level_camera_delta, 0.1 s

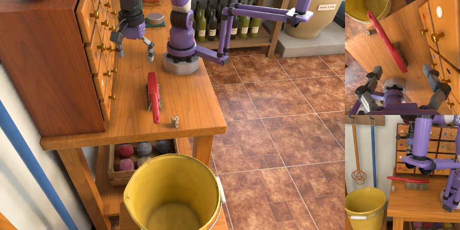R -112 423 684, -1 100 1, -96 -1 26, 82. Camera 1426, -1 69 72, 100 1 0

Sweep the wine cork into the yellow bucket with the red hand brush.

R524532483499478499500
